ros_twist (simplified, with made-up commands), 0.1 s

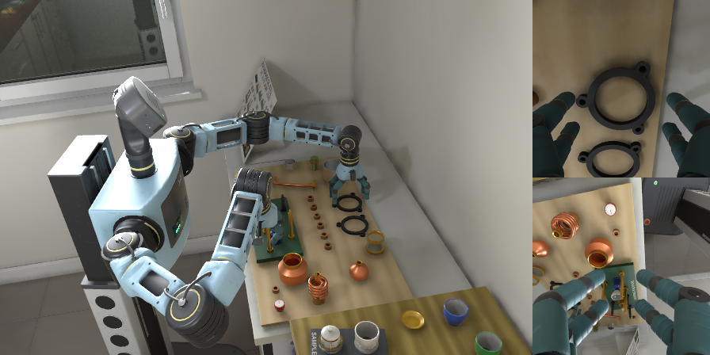R 350 -65 260, -3 34 -94, -100 -9 0, 31, tips 19 -24 131, 19 23 131, -19 23 131, -19 -22 131. L 579 375 49, 0 0 -100, 97 23 0, 94, tips 19 55 131, 19 -55 131, -19 -55 131, -19 55 131. Base. Camera 521 -1026 1110, -13 81 -57, 99 10 -8

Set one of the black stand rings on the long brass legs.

right_twist: {linear: {x: 0.000, y: 0.000, z: 0.000}, angular: {x: 0.00, y: 0.00, z: 0.00}}
right_gripper: {position: 0.031}
right_thumb: {thumb_x: 0.000, thumb_y: 0.000, thumb_z: 0.000}
right_index: {index_x: 0.000, index_y: 0.000, index_z: 0.000}
right_middle: {middle_x: 0.000, middle_y: 0.000, middle_z: 0.000}
right_ring: {ring_x: 0.000, ring_y: 0.000, ring_z: 0.000}
left_twist: {linear: {x: 0.005, y: 0.004, z: -0.051}, angular: {x: 0.00, y: 0.00, z: 0.00}}
left_gripper: {position: 0.094}
left_thumb: {thumb_x: 0.000, thumb_y: 0.000, thumb_z: 0.000}
left_index: {index_x: 0.000, index_y: 0.000, index_z: 0.000}
left_middle: {middle_x: 0.000, middle_y: 0.000, middle_z: 0.000}
left_ring: {ring_x: 0.000, ring_y: 0.000, ring_z: 0.000}
cmd_vel: {linear: {x: 0.000, y: 0.000}, angular: {z: 0.00}}
